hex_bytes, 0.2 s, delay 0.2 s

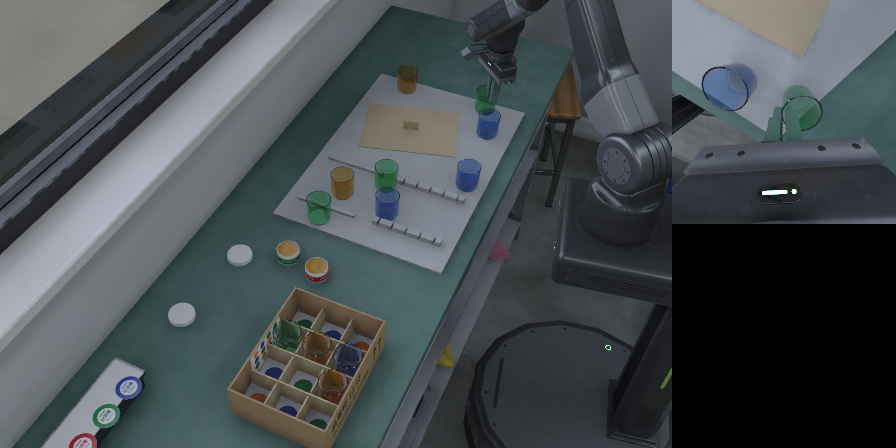R 391 1175 1580, -1 100 0, -33 0 94, 4. Base. Camera 2066, -1 72 69, 100 1 0

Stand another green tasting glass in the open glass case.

80280273D800800800FFF800800800
